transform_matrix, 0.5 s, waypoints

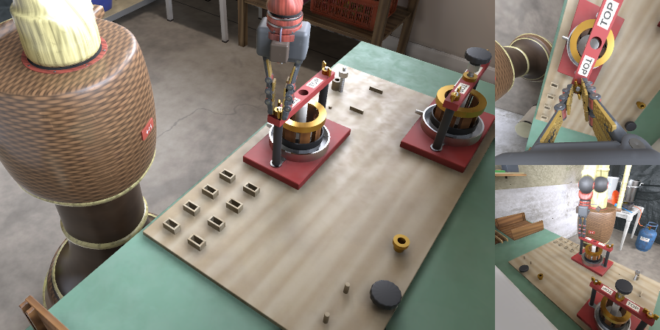R 520 -9 959, -1 0 -100, 100 3 -1, 17. Camera 663 -780 1530, -19 70 -69, 96 26 0
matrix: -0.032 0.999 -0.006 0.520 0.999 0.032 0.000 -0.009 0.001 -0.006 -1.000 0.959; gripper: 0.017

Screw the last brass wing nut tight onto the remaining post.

matrix: 0.697 0.717 -0.005 0.520 0.717 -0.697 -0.006 -0.009 -0.008 0.001 -1.000 0.958; gripper: 0.014
